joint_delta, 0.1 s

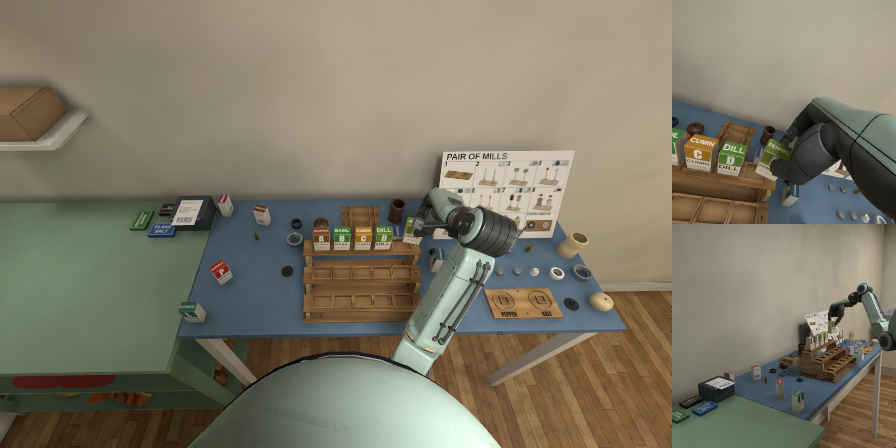R joints 32 19 123 29 -98 -4, 602 -168 262, 23 22 -95, 97 -15 20, 14, tips 20 32 149, 21 76 150, 8 54 76, -14 52 67. Torso joints 722. Base. Head 5 50. Camera 106 6 837, 64 5 -77, 8 -100 0

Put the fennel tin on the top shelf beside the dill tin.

R505519453562493438486t502509498i501493498m500499501r500500500 B500500500
